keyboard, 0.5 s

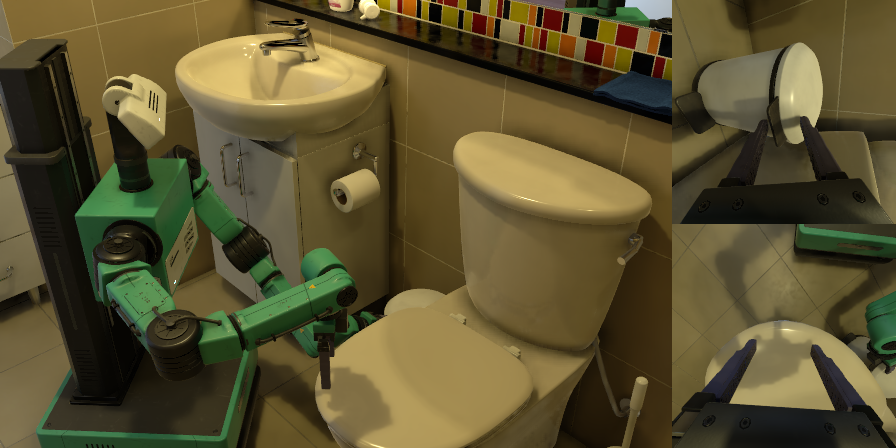R -48 975 1066, 0 100 0, 8 0 100, 80. L 116 1192 1430, 69 49 54, 38 -87 31, 47. Camera 1457, -2 52 85, 100 3 0

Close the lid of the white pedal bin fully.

L> a42 r49 s37 z30
